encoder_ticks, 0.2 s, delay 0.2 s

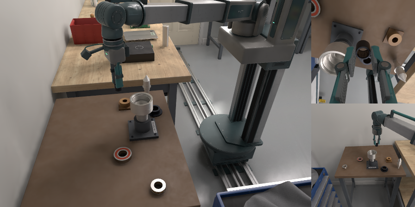R joints -35 99 232 205 0 -98 -164, 778 507 204, 0 0 -100, 32 -95 0, 25. Torso joints 657. Camera 753 1239 628, -12 -80 -59, -99 15 0
1651,3171,232,205,2046,928,183,25,657

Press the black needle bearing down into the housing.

1592,3180,217,190,2047,915,203,19,656
